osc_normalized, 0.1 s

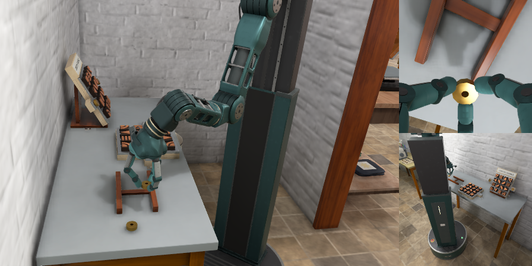R 504 -96 87, 1 0 -100, -58 81 0, 23, tips 0 -20 152, 17 10 151, -17 10 151. Base. Camera 1214 411 637, -81 -41 -41, -49 87 9

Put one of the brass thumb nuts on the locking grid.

[-0.117, -0.079, 0.001, 0.012, 0.004, -0.023, 0.89, 0.000, 0.000, 0.000, 0.000, 0.000, 0.000, 0.000, 0.000, 0.000, 0.000, 0.000, 0.000]
